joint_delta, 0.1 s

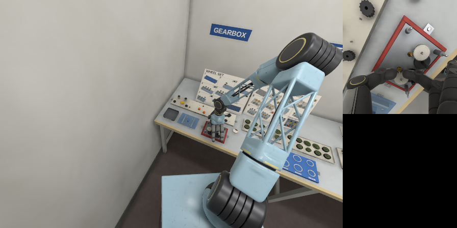R joints 38 51 26 117 -54 27 -151, 590 -161 22, -3 0 -100, -100 -2 3, 12, tips 0 -19 158, 30 120 161, 0 16 160, -30 118 163. Torso joints 600. Base. Camera 16 199 930, 63 -3 -78, -5 -100 0

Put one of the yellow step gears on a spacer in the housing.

R509489511504509510491501i500504496m500501500r500508493 B500500500
